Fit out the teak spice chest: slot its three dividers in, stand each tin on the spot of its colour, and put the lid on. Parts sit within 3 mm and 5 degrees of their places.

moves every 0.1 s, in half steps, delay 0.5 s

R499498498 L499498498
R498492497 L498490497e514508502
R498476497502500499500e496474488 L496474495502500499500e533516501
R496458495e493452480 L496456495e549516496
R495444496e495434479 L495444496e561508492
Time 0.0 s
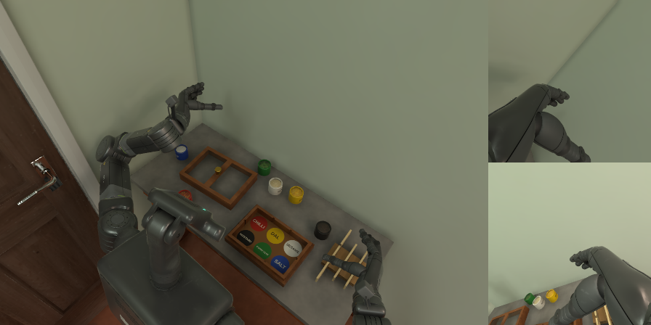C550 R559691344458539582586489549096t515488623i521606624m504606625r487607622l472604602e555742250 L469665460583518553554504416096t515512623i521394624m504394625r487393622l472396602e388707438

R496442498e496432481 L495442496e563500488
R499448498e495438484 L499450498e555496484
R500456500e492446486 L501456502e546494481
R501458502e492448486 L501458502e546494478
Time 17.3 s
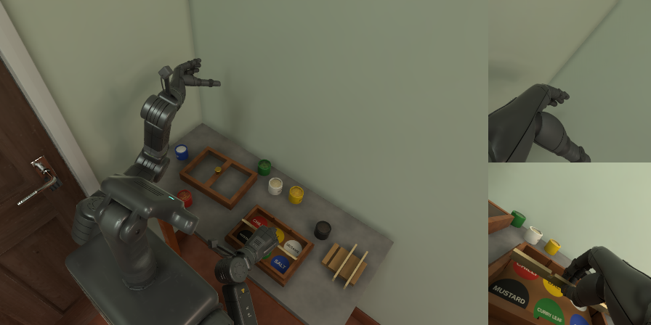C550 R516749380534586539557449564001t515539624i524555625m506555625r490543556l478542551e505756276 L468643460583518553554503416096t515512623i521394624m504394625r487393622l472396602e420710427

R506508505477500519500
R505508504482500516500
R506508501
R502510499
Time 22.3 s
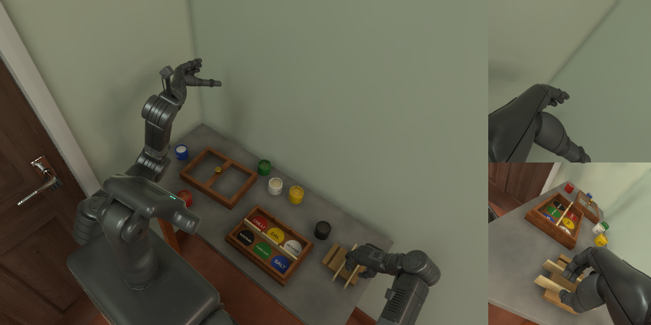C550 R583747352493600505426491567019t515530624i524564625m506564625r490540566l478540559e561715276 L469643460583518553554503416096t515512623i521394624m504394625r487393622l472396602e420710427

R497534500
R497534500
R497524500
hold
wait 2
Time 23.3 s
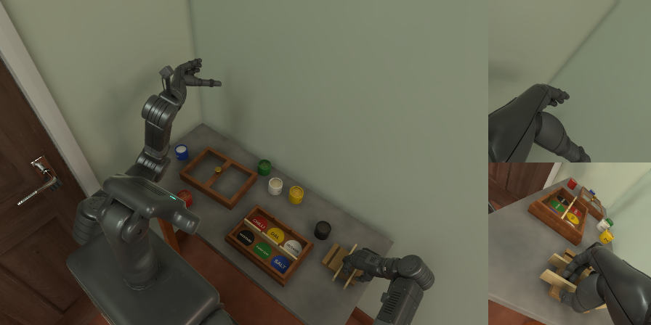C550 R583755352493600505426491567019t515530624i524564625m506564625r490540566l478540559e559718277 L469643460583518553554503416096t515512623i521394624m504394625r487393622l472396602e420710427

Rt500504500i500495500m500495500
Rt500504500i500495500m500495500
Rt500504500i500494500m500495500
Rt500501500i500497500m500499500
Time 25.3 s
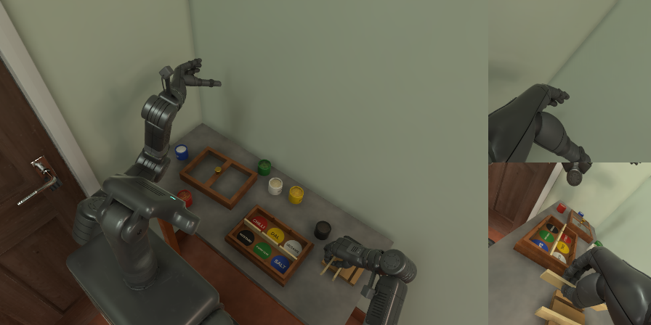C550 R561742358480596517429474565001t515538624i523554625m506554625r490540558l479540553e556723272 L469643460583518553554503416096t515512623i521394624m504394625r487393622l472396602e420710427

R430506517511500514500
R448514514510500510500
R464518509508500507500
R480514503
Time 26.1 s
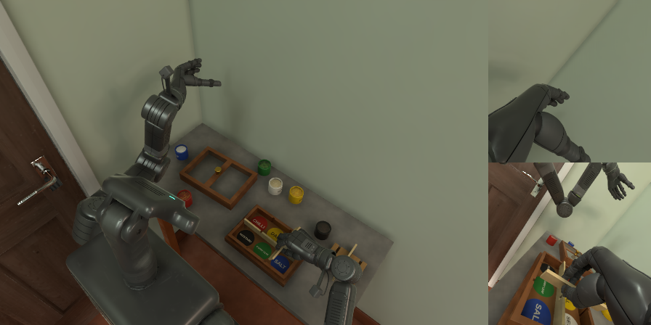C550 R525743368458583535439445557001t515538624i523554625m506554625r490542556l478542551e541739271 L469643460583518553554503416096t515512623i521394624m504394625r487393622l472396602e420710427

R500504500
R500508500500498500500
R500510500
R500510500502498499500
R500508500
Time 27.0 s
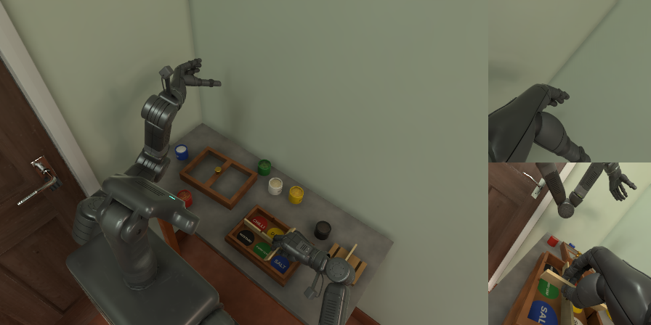C550 R523747369456582536439443555001t515538624i523554625m506554625r490542556l478542551e538741271 L469643460583518553554503416096t515512623i521394624m504394625r487393622l472396602e420710427

R494494505479500475500
R491496504476500471500
R489498506475500469500
R489502506475500469500
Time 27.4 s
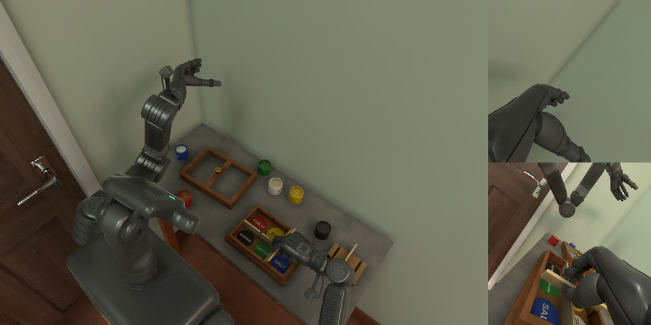C550 R523748369456582536438443555001t515538624i523554625m506554625r490542556l478542551e538741271 L469643460583518553554503416096t515512623i521394624m504394625r487393622l472396602e420710427

R490504507477500472500
R492506506482500479500
R494508505486500481500
R494508502490500487500
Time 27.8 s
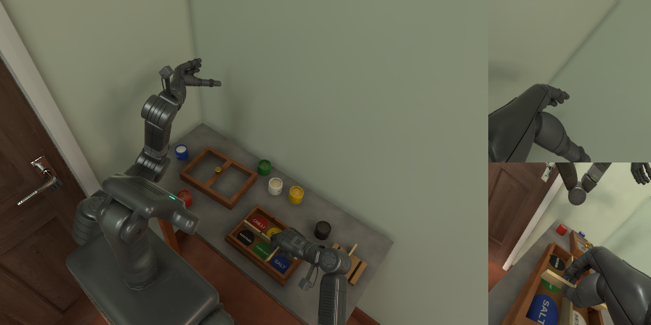C550 R522748370471593523430463562001t515539624i523554625m506555625r490542556l478542551e543737274 L469643460583518553554503416096t515512623i521394624m504394625r487393622l472396602e420710427

R497508500
R499510498499500498500
R500510497
R499510498
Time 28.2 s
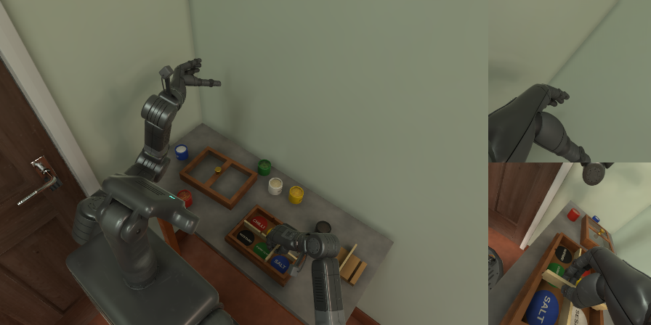C550 R521750371489599508426486566001t515539624i523554625m506554625r490542556l478542551e547733281 L469643460583518553554503416096t515512623i521394624m504394625r487393622l472396602e420710427

R499512498
R499512498
R499510498
R499506498
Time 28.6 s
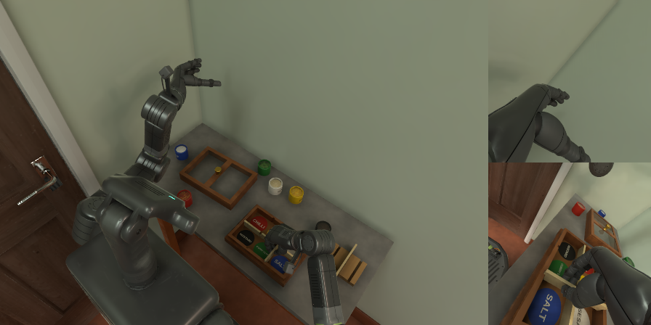C550 R521752371493600505425492566001t515539624i523554625m506554625r490542556l478542551e548732283 L469643460583518553554503416096t515512623i521394624m504394625r487393622l472396602e420710427

R500504497
hold
hold
R499502498t501516494i499492497m499492496r500501499
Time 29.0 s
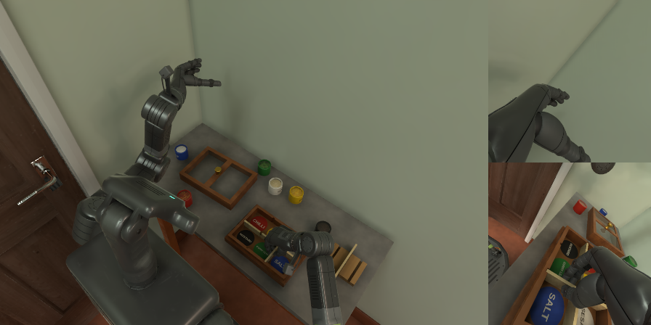C550 R521755371493600504425492566001t515538624i523554625m506554625r490542556l478542551e547733283 L469643460583518553554503416096t515512623i521394624m504394625r487393622l472396602e420710427

Rt500507498i500497499m500497499r500501500
R499500498t500499500i500501500m500501500r500499500
R500496497t500499500r500499500
R503478498t500498500i499502500m500502500
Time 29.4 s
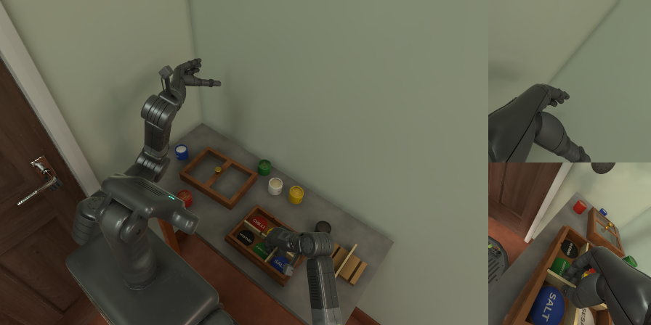C550 R521755371493600505425492566001t515539624i523554625m506554625r490542556l478542551e547733283 L469643460583518553554503416096t515512623i521394624m504394625r487393622l472396602e420710427

R514456495502500499500t500498500i499502500m500502500
R546452488506500498500t500496500i500505500m500505500r500500501
R578464477511500494500t501495500i500507499m500506499r500499504l500499501
R597480473512500493500i501506500r500499503l501498505
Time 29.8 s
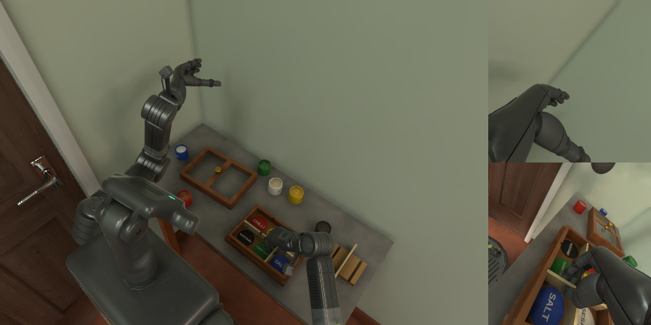C550 R521755371493600505425492566003t514537624i523555625m506556625r490542556l478542551e547733283 L469643460583518553554503416096t515512623i521394624m504394625r487393622l472396602e420710427

R601488472511500492500t501497500m500503500r500499506l500499504
R604492473508502494500l501499506
R605494474502502496500
R602494477496500501500r500500502l501499504
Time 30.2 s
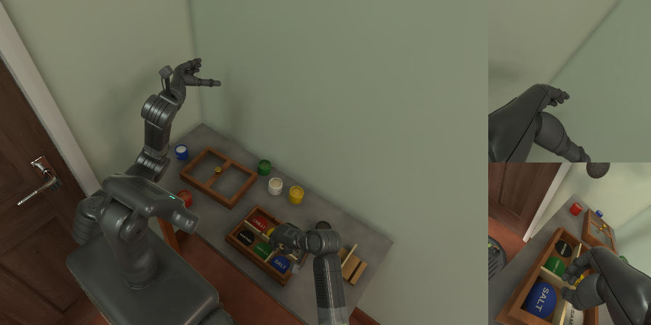C550 R527748370494600507425491566010t514534624i523559626m506560625r490542556l478542551e550731282 L468643460583518553554503416096t515512623i521394624m504394625r487393622l472396602e420710427

R597494480491500504500t500499501r500500502l500500502
R588496482489500506500r500500502
R575500484489500506500r500500502l500500501
R556504485494500505500
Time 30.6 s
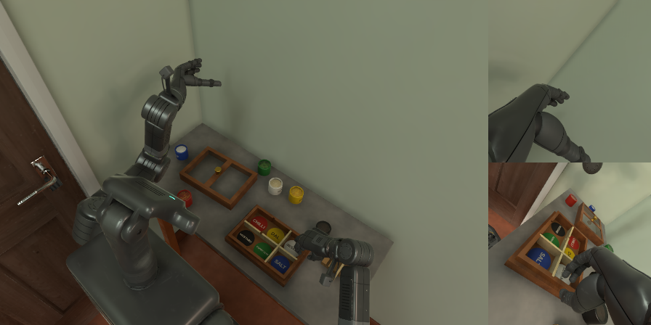C550 R548746365499599514425490566019t515531624i524564626m506564625r490540563l478540556e554726274 L469643460583518553554503416096t515512623i521394624m504394625r487393622l472396602e420710427

R542506489497502502500
R521504495
R506500498499500498500
hold
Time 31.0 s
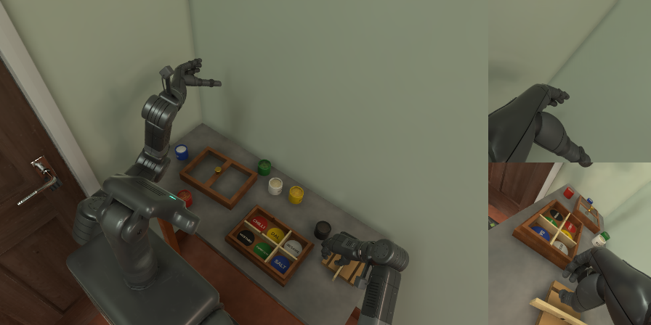C550 R568745360496600508425491566020t515530625i524564626m506564625r490540565l478539559e558720276 L469643460583518553554503416096t515512623i521394624m504394625r487393622l472396602e420710427

hold
hold
R499518498
R499536498
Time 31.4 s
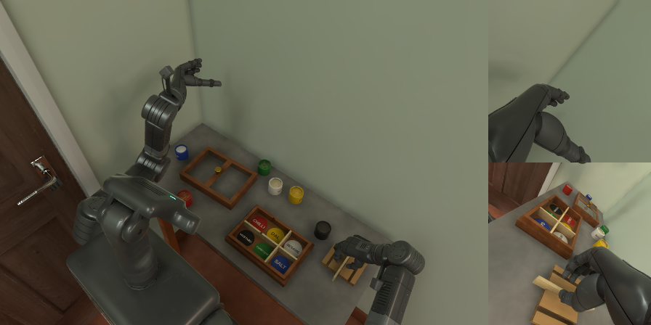C550 R575747359494600506426491567020t515530625i524564626m506564625r490540566l479539560e559717279 L469643460583518553554503416096t515512623i521394624m504394625r487393622l472396602e420710427

R498544497498500501500
R499534498
R499518498
R499504498
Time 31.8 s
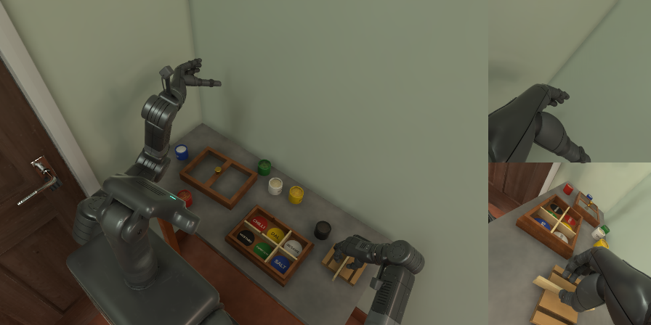C550 R575747359494600506426492567020t515530625i524564626m506564625r490540566l479539560e560717279 L469643460583518553554503416096t515512623i521394624m504394625r487393622l472396602e420710427

hold
hold
Rt500506500i500494500m500496501
hold
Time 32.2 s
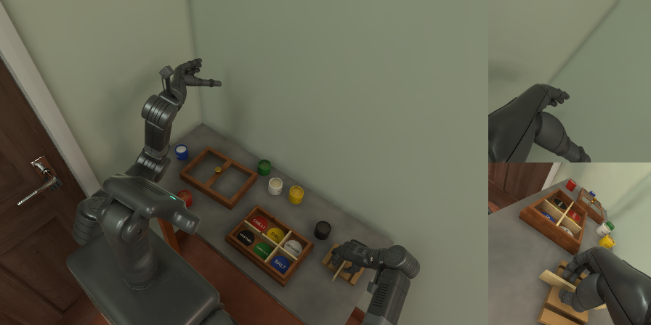C550 R575755358493600505426492567020t515530625i524564626m506564625r490540566l479539560e558720279 L469643460583518553554503416096t515512623i521394624m504394625r487393622l472396602e420710427

Rt500506500i500494500m500495500
Rt500506500i500494500m500494500
Rt500506500i500494500m500494500
Rt500506500i500494500m500494500
Rt500503499i500497499m500498499
Rt501511496i499494498m500495497r500500499l500500499
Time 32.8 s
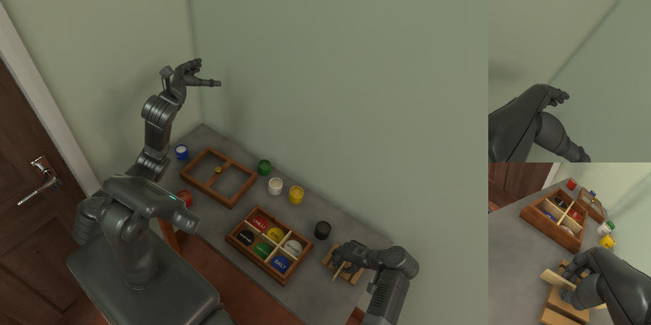C550 R575755358493600505426492567013t515533625i524560626m506561626r490540566l479539560e558720279 L469643460583518553554503416096t515512623i521394624m504394625r487393622l472396602e420710427

Rt502520492i498491496m500492495r500500497l501500497
Rt503524489i497489495m499490494
R496484501t502523490r500500497
R493458500501500502500t502523490i497488495m499489494r500500497l501500497
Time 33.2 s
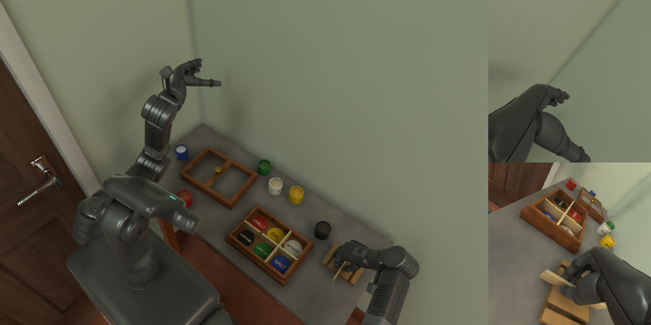C550 R575755358493600505426492567003t515537626i524555626m506556626r490540566l479539560e558720279 L469643460583518553554503416096t515512623i521394624m504394625r487393622l472396602e420710427

R473438507505500504500m500489495
R442438518510500510500r500500497
R413454527512500516500t503523491r500500497l500500498
R399474532514500519500
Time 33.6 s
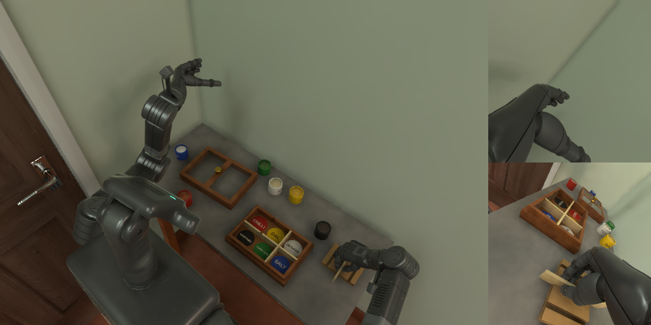C550 R575755358493600505426492567001t515539625i524554626m507555625r490540563l479539557e558720279 L469643460583518553554503416096t515512623i521394624m504394625r487393622l472396602e420710427

R392486535517500520500
R392494535517500520500r499501498l500501498
R391496534517500520500
R391496534515502521500
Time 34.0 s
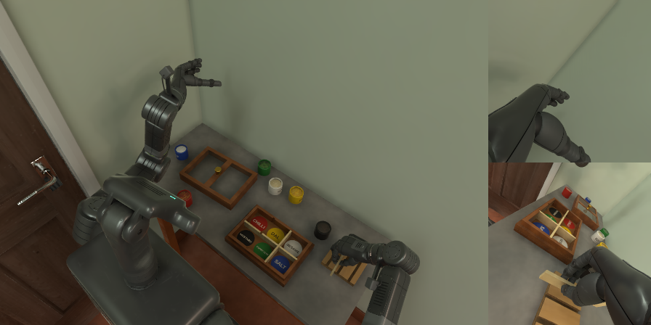C550 R569745360490599509426487566000t515539624i525554626m508556625r490540560l480539555e558719278 L469643460583518553554503416096t515512623i521394624m504394625r487393622l472396602e420710427

R392496535515502521500
R393498534516500518500t503523490r500502499l500501499
R403500530515500516500
R413504527515500516500
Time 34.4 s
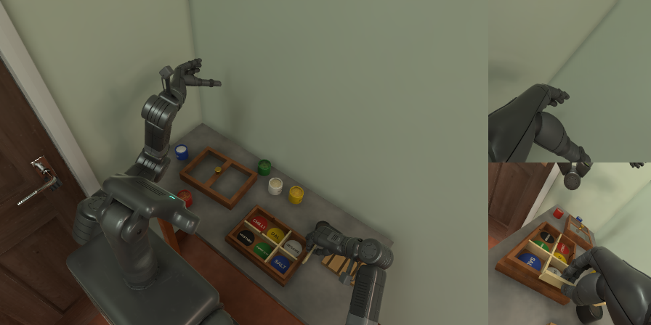C550 R548742368477596519429471564000t515539625i525554626m508556626r490540558l479539553e553727278 L469643460583518553554503416096t515512623i521394624m504394625r487393622l472396602e420710427

R431510521512500513500
R449516515507500510500
R469516508504500505500
R487508502502500503500t504523491m498488494l500501500
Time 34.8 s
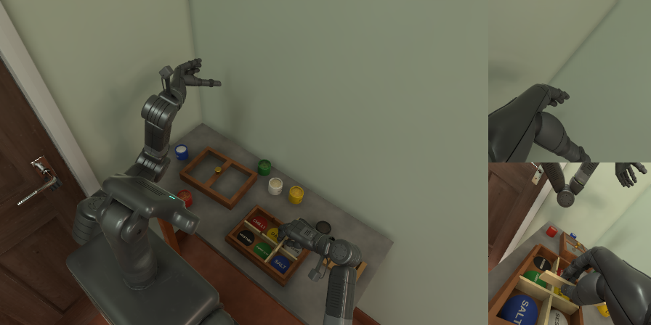C550 R526741376465589529435455561000t515539625i525554626m508556626r490541557l479540552e544736279 L469643460583518553554503416096t515512623i521394624m504394625r487393622l472396602e420710427

hold
hold
R500498497
hold
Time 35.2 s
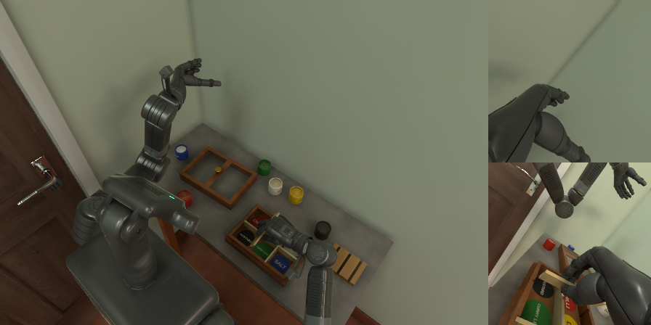C550 R510743381457583536439444556000t515539625i525554626m508556626r490542556l478541551e536743281 L469643460583518553554503416096t515512623i521394624m504394625r487393622l472396602e420710427

hold
R500500497
R500506497499502498500
R500510497499504498500
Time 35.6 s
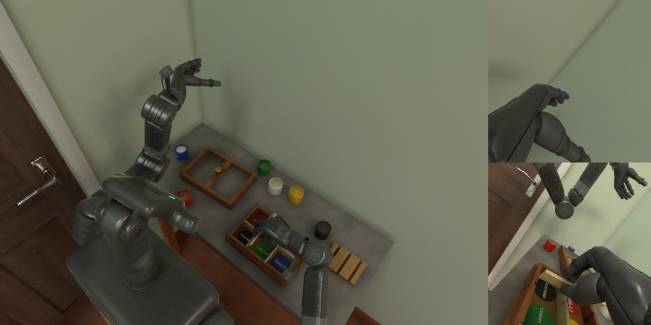C550 R509744382456582537440443556000t516539625i525554626m508555626r490543556l478542551e535744281 L469643460583518553554503416096t515512623i521394624m504394625r487393622l472396602e420710427

R500510497499504498500
R500510497499504498500
R500508497
R499506498
R502504499
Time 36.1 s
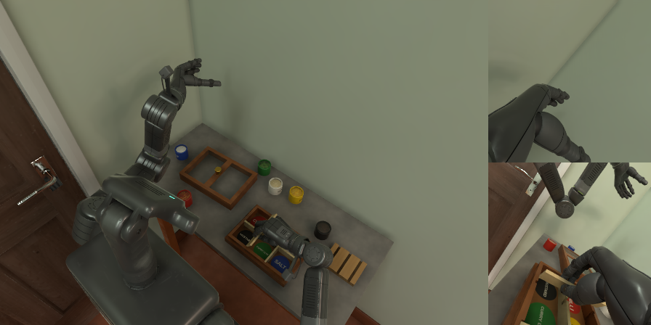C550 R509745381457582537440443557000t516539625i525554626m508555626r490543556l478542551e535744281 L469643460583518553554503416096t515512623i521394624m504394625r487393622l472396602e420710427

R500502497498500497500
R499498498490500487500
R494496502482500479500t505523490
R494496505477500472500
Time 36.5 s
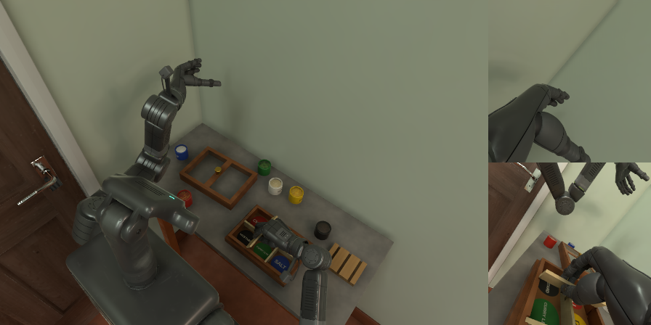C550 R509748381458583537441444558000t516539625i525554626m508555626r490543556l478542551e534744279 L469643460583518553554503416096t515512623i521394624m504394625r487393622l472396602e420710427

R492498506476500471500
R491500504476500471500
R491502504476500471500
R491504504478500474500
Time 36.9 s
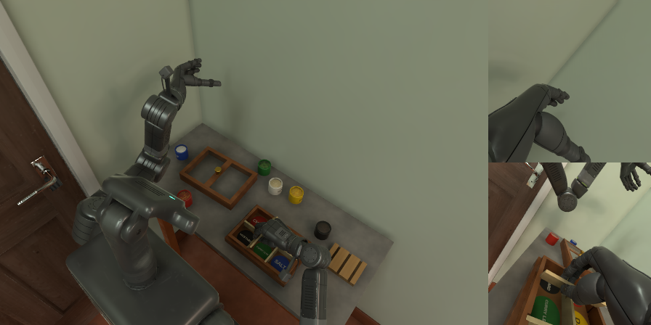C550 R509748381463587533438450561000t516539625i525554626m508555626r490543556l478542551e535744280 L469643460583518553554503416096t515512623i521394624m504394625r487393622l472396602e420710427

R492508503483500478500
R495510504487500482500
R497510500
R499510498498500497500
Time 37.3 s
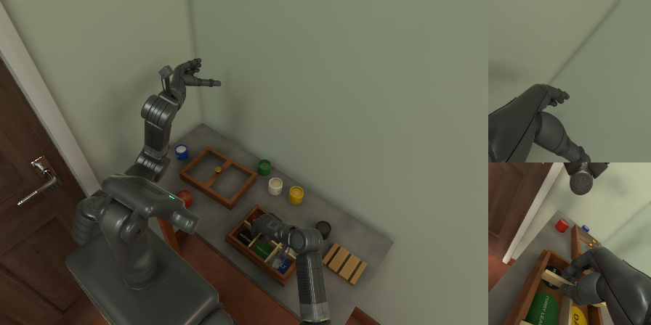C550 R508749382481597517431474567000t516540625i525554626m508555626r490543556l478542551e541738288 L468643460583518553554503416096t515512623i521394624m504394625r487393622l472396602e420710427

R500510497
R500510497
R500510497
R500510497
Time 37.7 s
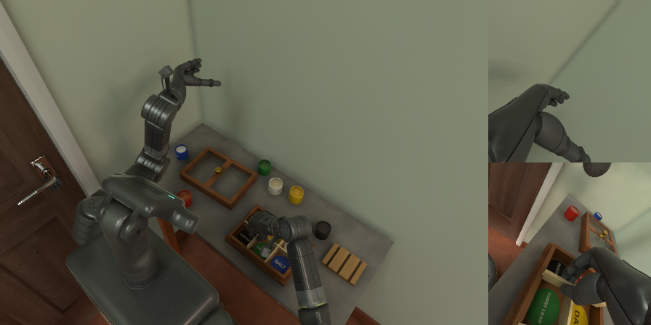C550 R507751383496600506428493569000t516539625i525554626m508555626r490543556l478542551e543735296 L468643460583518553554503416096t515512623i521394624m504394625r487393622l472396602e420710427

R500510497
R500510497
R500506497
hold
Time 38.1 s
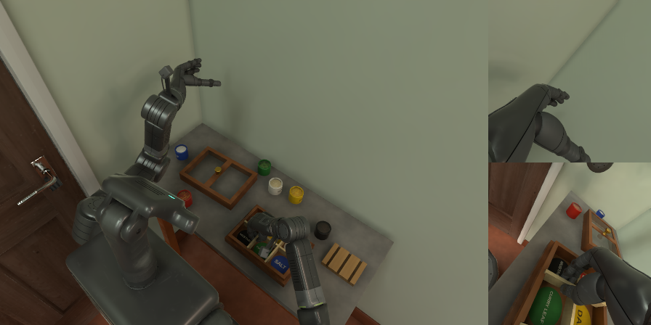C550 R507753383496600505428493569000t516540625i525554626m508555626r490543556l478542551e543735296 L469643460583518553554503416096t515512623i521394624m504394625r487393622l472396602e420710427

hold
Rt504519493i497490496m498490495
R500502497t501507498i499496499m499496499
R500500497t500499500i500501500m500501500
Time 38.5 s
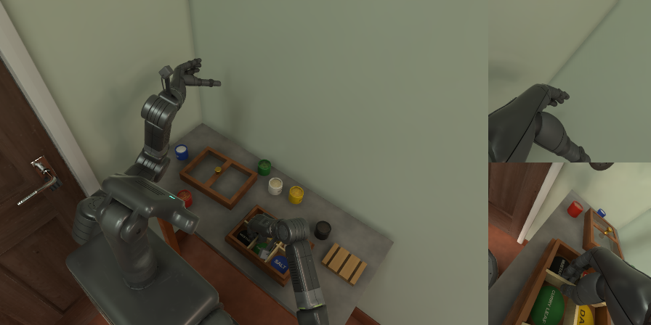C550 R507755383496600506428493569000t516540625i525554626m508555626r490543556l478542551e542736295 L469643460583518553554503416096t515512623i521394624m504394625r487393622l472396602e420710427

R500496497t500499500i500501500
R503476498t500498500i500502500m500502500
R510452500502502499500t500498500i500502500m500502500
R541442505504510495500t500495499i500505499m500504499r500500501l500500501
R574450510504516489500t500491500i500511499m500509499r500500503l501498503
R600466513505520486500t499486499i499514499m499513499r500499503l501497504
R608482515506522485500t499483500i499516500m499516500r500498507l500499503
R611492515505522484500t499482500i498516500m499517500r500499504l500499502
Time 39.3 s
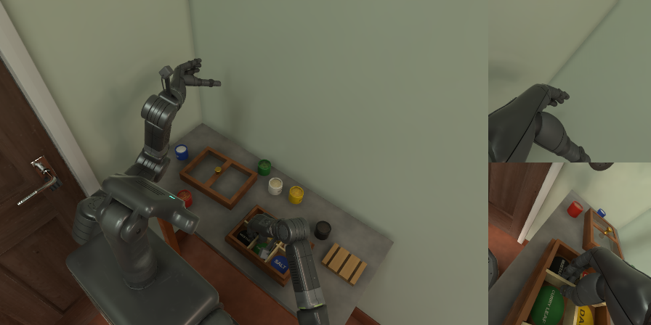C550 R507754383496600505428493569005t516538625i526557626m508558626r490543556l478542551e543735296 L469643460583518553554503416096t515512623i521394624m504394625r487393622l472396602e420710427

R612494517507522482500t500485500i499513500m499513500r500500504l500500502
R608494517507522482500r500500502
R604496515506522485500i500504500r500500502l501500502
R594496512505520486500t500498500m500501500r500500502
